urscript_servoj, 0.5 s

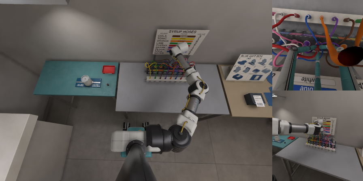R joints 70 38 -71 63 68 -82 -40, 731 -388 152, 13 -5 -99, 45 89 2, 11, tips 0 -11 199, 10 7 199, -11 7 199. Torso joints 518. Base. Head 0 68. Camera 34 -9 1168, 37 0 -93, 0 -100 0
servoj([1.2210, 0.6680, -1.2433, 1.1034, 1.1811, -1.4382, -0.6971])
rq_move(239)
set_thumb([0.000, -0.011, 0.199])
set_index([0.010, 0.007, 0.199])
set_middle([-0.011, 0.007, 0.199])
set_torso([0.518])
set_base([0.000, 0.000, 0.0000])
set_head([0.0011, 1.1862])

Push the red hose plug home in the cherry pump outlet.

servoj([1.2199, 0.6557, -1.2939, 1.1611, 1.0892, -1.4566, -0.6138])
rq_move(255)
set_thumb([0.000, -0.003, 0.196])
set_index([0.000, 0.000, 0.195])
set_middle([0.000, 0.000, 0.195])
set_base([0.000, 0.000, 0.0001])
